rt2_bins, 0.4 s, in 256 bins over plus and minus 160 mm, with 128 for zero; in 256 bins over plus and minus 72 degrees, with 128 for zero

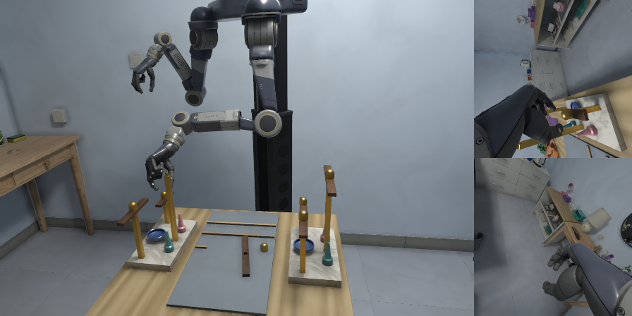R 331 -330 393, 0 0 -100, 100 0 0, 30, tips 15 24 125, 24 70 126, 7 69 125, -10 40 66, -21 39 59. L 485 198 158, 14 67 -73, -98 20 0, 18, tips 15 -23 124, 16 -68 125, 6 -44 75, -10 -40 66, -21 -39 60. Base. Camera 802 1185 605, -49 -80 -34, -84 54 -5

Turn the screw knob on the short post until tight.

0 128 128 128 128 128 128 174 128 128 128 128 128 128 128 128 128 128 128 128 128 128 128 128 127 128 151 124 141 205 128 128 128 128 128 128 128 128 128 128 128 128 128 128 128 128 128 128
